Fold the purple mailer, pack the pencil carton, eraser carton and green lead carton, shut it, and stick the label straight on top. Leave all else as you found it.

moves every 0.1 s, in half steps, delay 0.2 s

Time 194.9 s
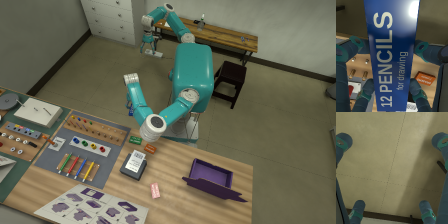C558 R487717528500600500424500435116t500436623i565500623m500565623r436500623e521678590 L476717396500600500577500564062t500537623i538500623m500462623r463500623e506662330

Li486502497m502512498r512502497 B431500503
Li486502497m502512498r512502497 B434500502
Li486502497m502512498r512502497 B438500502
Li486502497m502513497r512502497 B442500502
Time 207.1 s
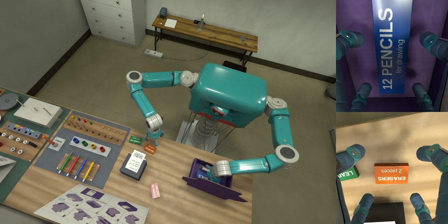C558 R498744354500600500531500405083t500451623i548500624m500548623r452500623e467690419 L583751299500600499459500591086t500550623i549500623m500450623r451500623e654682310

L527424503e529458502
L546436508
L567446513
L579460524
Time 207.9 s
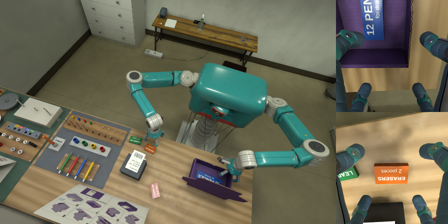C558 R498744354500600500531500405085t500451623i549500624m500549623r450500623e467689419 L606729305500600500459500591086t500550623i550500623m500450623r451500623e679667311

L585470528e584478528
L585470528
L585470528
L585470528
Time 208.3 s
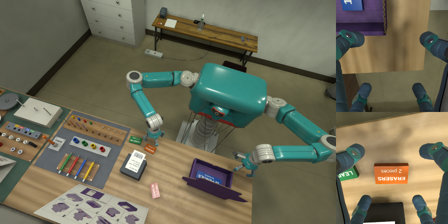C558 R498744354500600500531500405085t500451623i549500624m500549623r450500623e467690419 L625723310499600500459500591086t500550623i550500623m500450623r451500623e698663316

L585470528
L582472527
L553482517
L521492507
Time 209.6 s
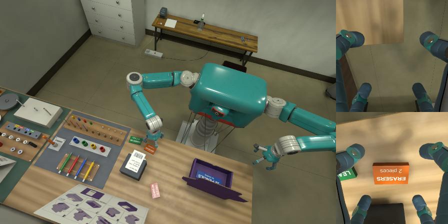C558 R497748351500600500530500405085t500451623i549500624m500549623r450500623e468693417 L646717316500600500459500591086t500550623i550500623m500450623r451500623e718662328

R492534480
R496520488
R499506497
hold
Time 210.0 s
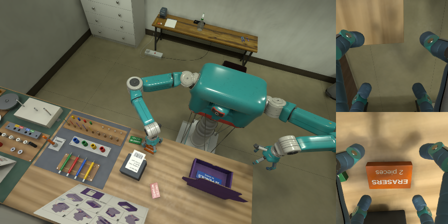C558 R495757347500600500530500405085t500451623i549500624m500549623r450500623e468697414 L646717316500600500459500591086t500550623i550500623m500450623r451500623e718662328

hold
R494506487e504500489
R489516477500498500500
R491526482
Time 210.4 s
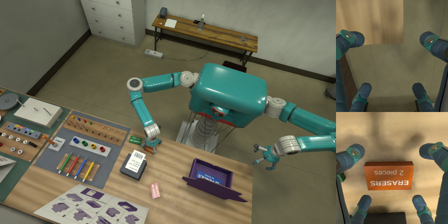C558 R495757347500600500530500405085t500451623i549500624m500549623r450500623e469697413 L646717316500600500459500591086t500550623i550500623m500450623r451500623e718662327

R496532494
R500526500
R501518503
R501508503
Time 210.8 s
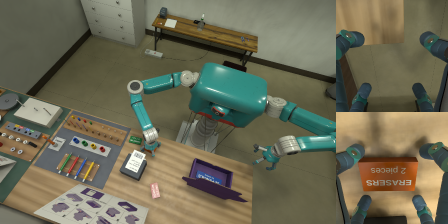C558 R493763343500600500531500405085t500451623i549500624m500549623r450500623e470700411 L646717316500600500459500591086t500550623i550500623m500450623r451500623e718662327

hold
hold
R499500502t500508500i492500500m500491500r509500500
R499498502t500512500i488500500m500488500r512500500
Rt500511500m500488500r512500500
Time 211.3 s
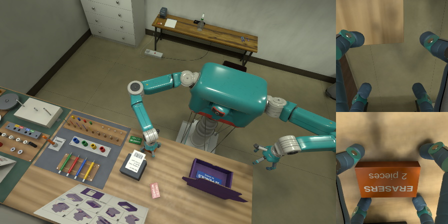C558 R494765343500600500531500405085t500451623i549500623m500549623r450500623e470701411 L646717316500600500459500591086t500550623i550500623m500450623r451500623e718662327

R501496503t500512500i488500500m500488500r512500500
Rt500510500i488500500m500488500r512500500
Rt500503499i496500499m500496499r504500499
Rt500506498i491500498m500490498r509500498
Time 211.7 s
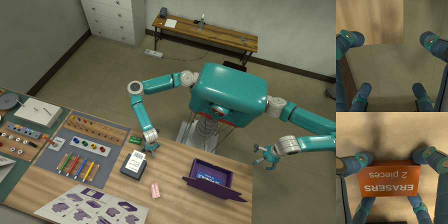C558 R494764343500600500531500405062t500463624i539500624m500539623r460500623e469701411 L646717316500600500459500591086t500550623i550500623m500450623r451500623e718662327

Rt500509496i487500496m500485496r514500496
R500498500m500486496r514500497
hold
Rt500509498
R502494501m500487497
R501478503
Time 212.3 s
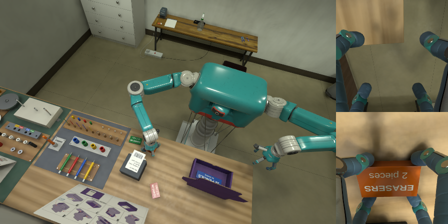C558 R493765343500600500531500405060t500463623i538500623m500537623r461500623e470701411 L646717316500600500459500591086t500550623i550500623m500450623r451500623e718662327

R501460504
R505452521
R514448539
R513432536
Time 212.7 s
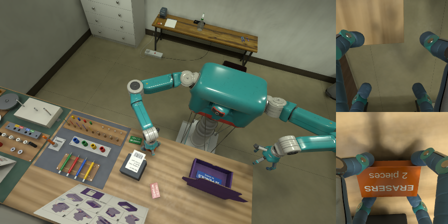C558 R494758345500600500531500405060t500463623i538500623m500537623r461500623e469698412 L646717316500600500459500591086t500550623i550500623m500450623r451500623e718662327

R511414523
R513402505
R524402492
R552428474500498500500e516476450 Le499500502
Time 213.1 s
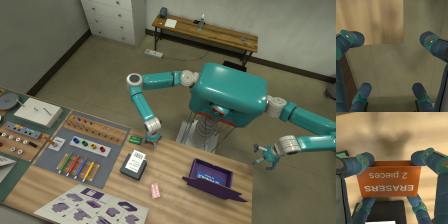C558 R497741350500600500531500405060t500463623i538500623m500537623r461500623e468690416 L646717316500600500459500591086t500550623i550500623m500450623r451500623e718662327

R579462458
R592486450500496500500
R595498447
R595502449500496500500
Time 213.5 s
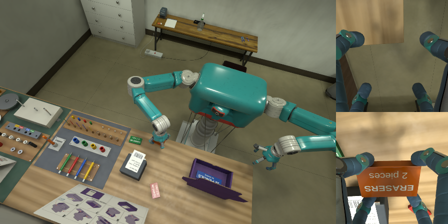C558 R512732342500600500533500405060t500464623i538500623m500537623r461500623e473687402 L646717316500600500459500591086t500550623i550500623m500450623r451500623e718661328

R595502447
R595502447500496500500
R597504449
R595504449498496499500e572498428
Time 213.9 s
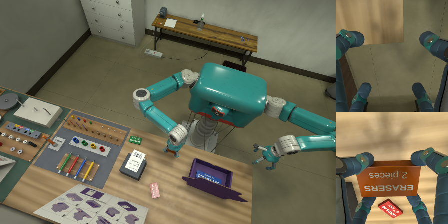C558 R532733329500600501535500406060t500464623i538500623m500537623r461500623e484690383 L646717316500600500459500591086t500550623i550500623m500450623r451500623e718661328

R597502449
R595500449498496499500
R597502449
R595502449499496502500
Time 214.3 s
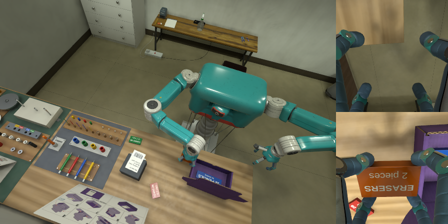C558 R552734318500600500537500407060t500464623i538500623m500537623r461500623e501690368 L646717316500600500459500591086t500550623i550500623m500450623r451500623e718662328

R597502447
R595502449498496499500
R595502449
R595504449498496499500
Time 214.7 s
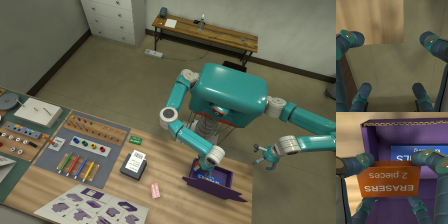C558 R573735306500600500540501408060t500464623i538500623m500537623r461500623e523690357 L646717316500600500459500591086t500550623i550500623m500450623r451500623e718662328

R592510450
R565532466
R534542482
R506528494
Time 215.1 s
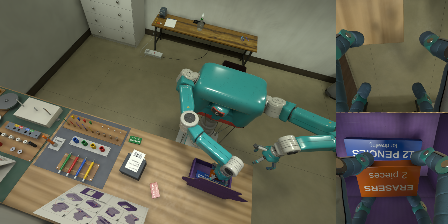C558 R591739296500600500542500409060t500464623i538500623m500537623r461500623e549690354 L646717316500600500459500591086t500550623i550500623m500450623r451500623e718662328

hold
hold
hold
R500496500500498500500t500508499m499487497
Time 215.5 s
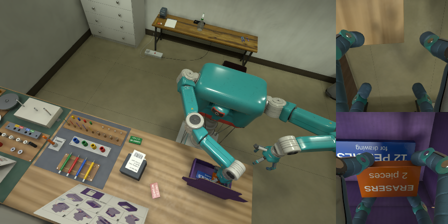C558 R592743295500600500541500409060t500464623i538500623m500537623r461500623e551692354 L646717316500600500459500591086t500550623i550500623m500450623r451500623e718662328

R502498501i488501498m499487497
R503498503500500500500i488501498m499487497
R501500503i488501498m499487497
Ri488501497m499487497r513501497
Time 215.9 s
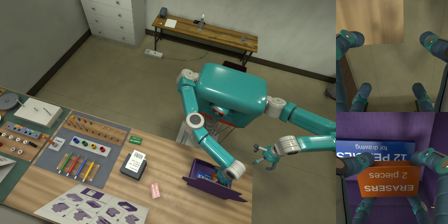C558 R592743295500600500542500409060t500463623i538500623m500537623r461500623e551692354 L646717316500600500459500591086t500550623i550500623m500450623r451500623e718662328

Ri488501497m499487497r513501497
Rm499487497
Ri488501498m499487497
R499500502i488501498m499487497
R499518504498500495500i488501498m499487497
R497536503497500490500m499487497e466520499
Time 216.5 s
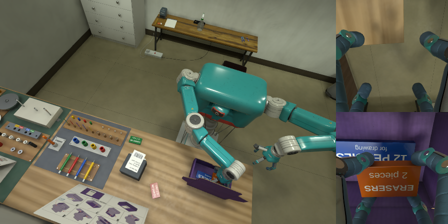C558 R592743295500600500542500409060t500463623i538500623m500537623r461500623e551693354 L646717316500600500459500591086t500550623i550500623m500450623r451500623e718662328

R495544502496500492500m499487497
R497542501m499487497
R501540503501500498500m498487497
R502536501m498487497
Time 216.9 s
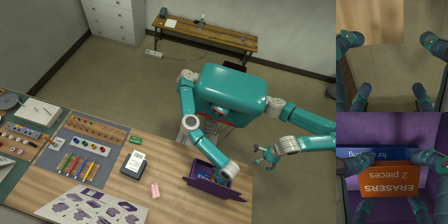C558 R591753295505600498542496409060t500463623i538500623m500537623r461500623e546698354 L646717316500600500459500591086t500550623i550500623m500450623r451500623e718662328

R501528503500500500500m498487497
R502516501m498487497
R500506500m498487497
Rm498487497
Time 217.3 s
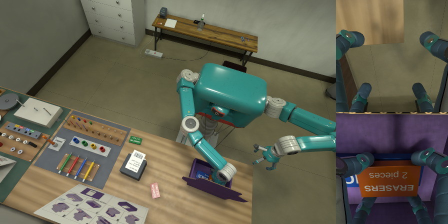C558 R591759295505600498542496409060t500463623i538500623m500537623r461500623e547702355 L646717316500600500459500591086t500550623i550500623m500450623r451500623e718662328

R499498502m498487497r513501498
Rm498487497r513501498
Rt500506498i491501498m499490497r510501498
Rt500502500i497500500m500497500r503500500
Rt500499500i501500500m500501500r499500500
Rt500498500i502500500m500502500r498500500
Rt500497500i503500500m500503500r497500500
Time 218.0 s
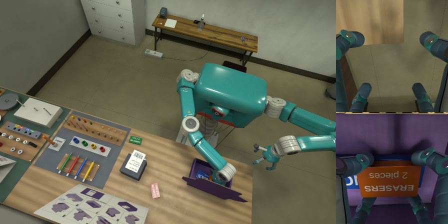C558 R591760295505600498542496409062t500463623i539500623m500538623r460500623e547702355 L646717316500600500459500591086t500550623i550500623m500450623r451500623e718662328

Rt500496500i504500500m500504500r496500500
Rt500488500i511500500m500511500r489500500
Rt500490500i509500500m500509500r491500500
Ri506500500m500506500r495500500
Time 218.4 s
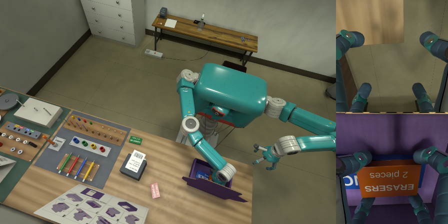C558 R591760295505600498542496409070t500459623i543500623m500542623r457500623e547702355 L646717316500600500459500591086t500550623i550500623m500450623r451500623e718662328

Rt500498500
hold
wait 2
R499484502
R499468502
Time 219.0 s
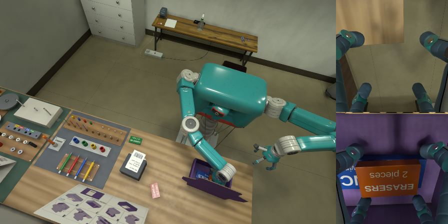C558 R591760295505600498542496409086t500450623i550500623m500549623r450500623e547702355 L646717316500600500459500591086t500550623i550500623m500450623r451500623e718662328

R499454502
R499446504499500502500
R494430506501500503500
R488420511503500503500
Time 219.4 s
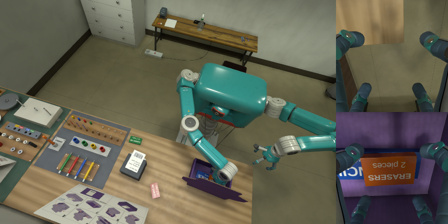C558 R591751295505600498542496409086t500450623i550500623m500549623r450500623e545698354 L646717316500600500459500591086t500550623i550500623m500450623r451500623e718662328

R472420524502500505500
R455430537502500507500e440460502
R431458545502498505500e412476509
R412482550e391498519
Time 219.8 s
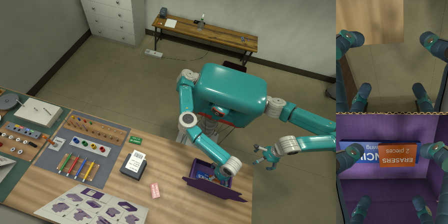C558 R585736300501600499542499409086t500450623i550500623m500549623r450500623e538689355 L646717316500600500459500591086t500550623i550500623m500450623r451500623e718662328

R402496548500498500500e386506528
R400500547500498500500
R402498548502496501500
R404498549502496501500
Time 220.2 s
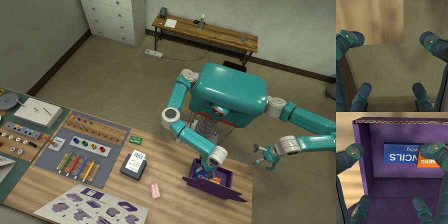C558 R565734310500600499543499410086t500450623i550500623m500549623r450500623e514689361 L646717316500600500459500591086t500550623i550500623m500450623r451500623e718661328

R405496547500496500500
R405498547
R405496547500498500500
R402496548502496501500e427492569
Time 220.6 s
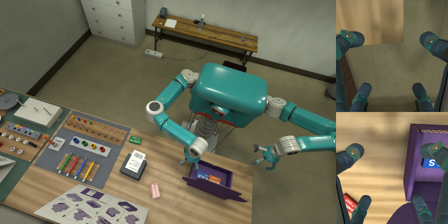C558 R545734320500600499546499411086t500450623i550500623m500549623r450500623e495691372 L646717316500600500459500591086t500550623i550500623m500450623r451500623e718661328

R402498548
R405498547500498500500
R405498547500496500500
R402496548
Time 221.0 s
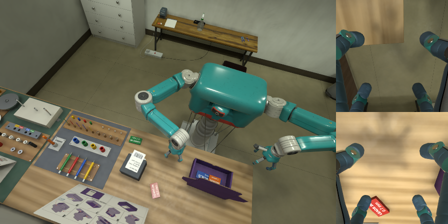C558 R524734331500600500547499412086t500450623i550500623m500549623r450500623e480690388 L646717316500600500459500591086t500550623i550500623m500450623r451500623e718661328

R405496547502498501500
R403496546500498500500
R403498546500496500500
R403498546
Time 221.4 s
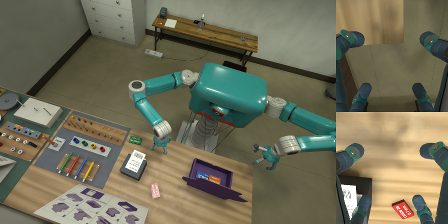C558 R503734341500600500549500413086t500450623i550500623m500549623r450500623e471688405 L646717316500600500459500591086t500550623i550500623m500450623r451500623e718661328

R405498547500498500500
R405500547500496500500
R410514544
R418532539e495494549
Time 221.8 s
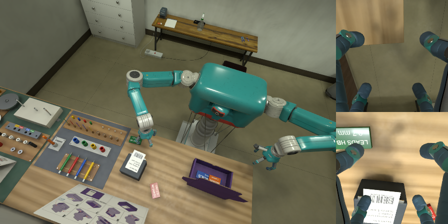C558 R482734351501600500552499414086t500450623i550500623m500549623r450500623e467686422 L646717316500600500459500591086t500550623i550500623m500450623r451500623e718661328

R444556527499498502500e497502533
R471574515
R491584507
R499582502
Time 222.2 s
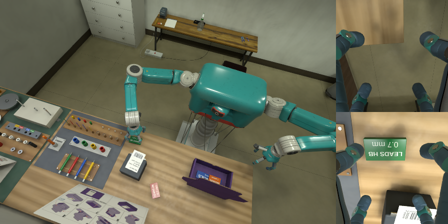C558 R469745357500600499553499415086t500450623i550500623m500549623r450500623e466687430 L646717316500600500459500591086t500550623i550500623m500450623r451500623e718662328

R502550501
R502516501
R502498501500500500500
hold
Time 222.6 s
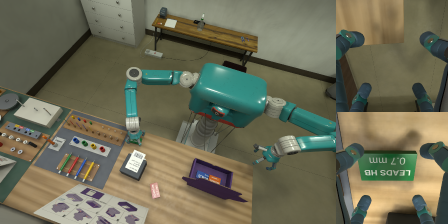C558 R469757357500600500553500415086t500450623i550500623m500549623r450500623e466691429 L646717316500600500459500591086t500550623i550500623m500450623r451500623e718662328

R500498500
R497510501
R495522502500502500500
R497526503
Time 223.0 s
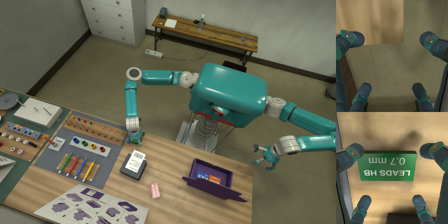C558 R469758357500600500553500415086t500450623i550500623m500549623r450500623e466692429 L646717316500600500459500591086t500550623i550500623m500450623r451500623e718662328

R499524502
R502520501
R500514500
R499506502
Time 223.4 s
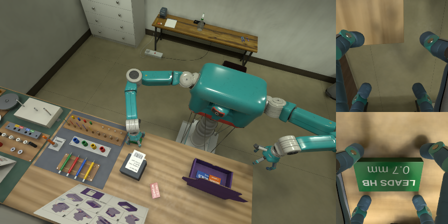C558 R469764357500600500552500415086t500450623i550500623m500549623r450500623e466694428 L646717316500600500459500591086t500550623i550500623m500450623r451500623e718662328

hold
Ri499500500
hold
Rt500505500i496500500m500496500r505500500
R499498502t500512500i488500500m500488500r512500500
R499496502r513500500
Rt500511500i488500500m500488500r512500500
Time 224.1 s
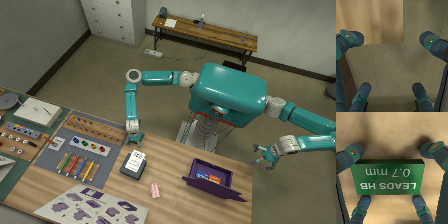C558 R468765357500600500552500415082t500452623i549500623m500548623r451500623e466695428 L646717316500600500459500591086t500550623i550500623m500450623r451500623e718662328

Rt500512500i488500500m500488500r512500500
Rt500502500i498500500m500498500r502500500
Rt500504498i493500498m500492498r508500498
Rt500508497i488500497m500487496r513500497
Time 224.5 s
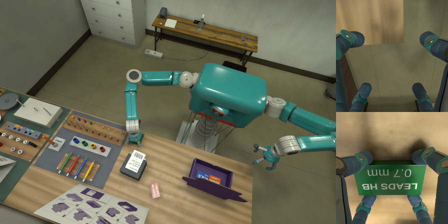C558 R468764358500600500552500415063t500462624i539500624m500539624r461500623e466695428 L646717316500600500459500591086t500550623i550500623m500450623r451500623e718662328

Rt500510497i486500497m500486496r514500497
Ri487500497
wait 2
R502494501
R502478501
R499458502
R499438502
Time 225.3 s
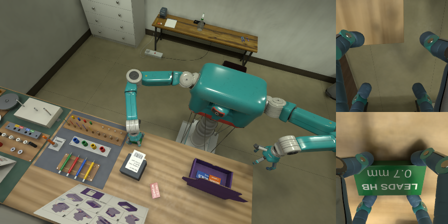C558 R469764357500600500552500415061t500463623i538500623m500537623r462500623e466694428 L646717316500600500459500591086t500550623i550500623m500450623r451500623e718662328

R500424500
R500406500
R507396498
R527402489
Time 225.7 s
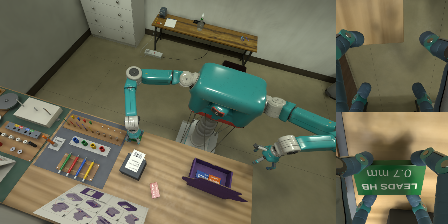C558 R468750357500600500552500415061t500463623i538500623m500537623r462500623e466688430 L646717316500600500459500591086t500550623i550500623m500450623r451500623e718662328

R554420474500502500500e506478466
R578456460
R591486454500502500500
R598500452500504500500
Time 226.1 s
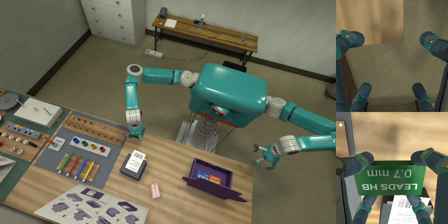C558 R476732353500600499551499414061t500463623i538500623m500537623r462500623e467684423 L646717316500600500459500591086t500550623i550500623m500450623r451500623e718662328

R600502451500504500500
R600502451500504500500
R600502451
R598502452500502500500
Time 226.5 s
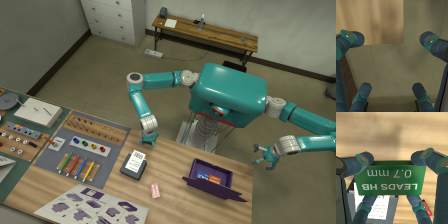C558 R497732342500600500550500413061t500463623i538500623m500537623r462500623e471688406 L646717316500600500459500591086t500550623i550500623m500450623r451500623e718662328

R598502452500504500500e544502418
R598502450
R598502450498502499500
R600504451498504499500
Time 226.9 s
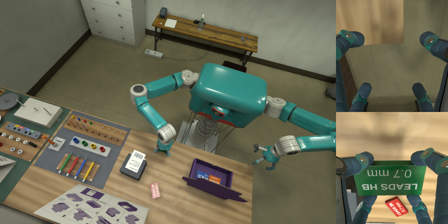C558 R518733331500600500547501412061t500463623i538500623m500537623r462500623e480689388 L646717316500600500459500591086t500550623i550500623m500450623r451500623e718661328

R600502453
R598500452500502500500
R596502451500502500500m499487497
R598502452498504499500m499487497
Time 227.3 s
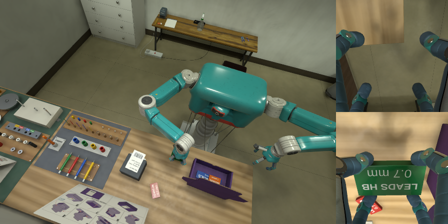C558 R539734320500600500546500411061t500463623i538500623m500537623r462500623e495691372 L646717316500600500459500591086t500550623i550500623m500450623r451500623e718661328

R600502453498504499500m499487497
R598504452m499487497
R593510454498502499500m499487497
R569532467498502499500m499487497e573508475
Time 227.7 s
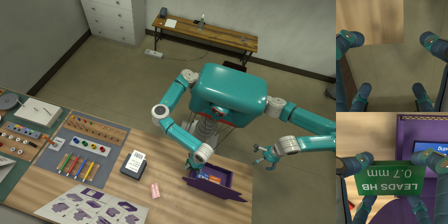C558 R560735309500600500543500410061t500463623i538500623m500537623r462500623e515691360 L646717316500600500459500591086t500550623i550500623m500450623r451500623e718661328

R538550482m498487497
R515536493m498487497
R504512499m498487497
Rm498487497
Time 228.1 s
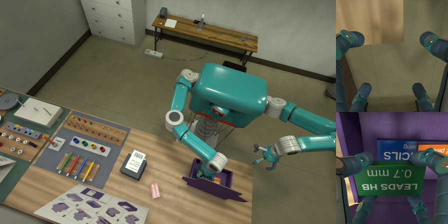C558 R573743302500600500542500409061t500463623i538500623m500537623r462500623e526694357 L646717316500600500459500591086t500550623i550500623m500450623r451500623e718662328

Rm498487497
Rm498487497
Rm498487497
R499508502m498487497
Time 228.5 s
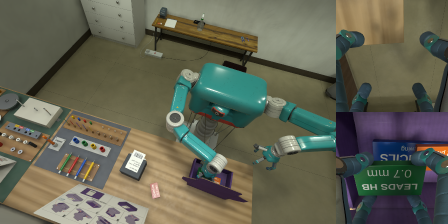C558 R573744302500600500542500409061t500463623i538500623m500537623r462500623e526694357 L646717316500600500459500591086t500550623i550500623m500450623r451500623e718662328

R499530502m498487497
R499544502m498487497
R499544502500502500500m498487497r514500496
R501540503m498487497
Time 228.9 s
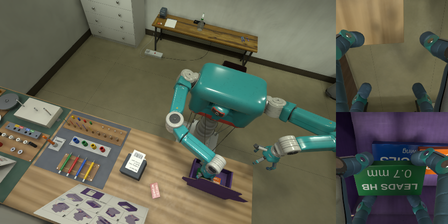C558 R572750302500600500542500409061t500463623i538500623m500537623r462500623e525697357 L646717316500600500459500591086t500550623i550500623m500450623r451500623e718662328

R501536503m498487497
R501530503m498487497r513500497
R499522502m498487497
R500512500m498487497
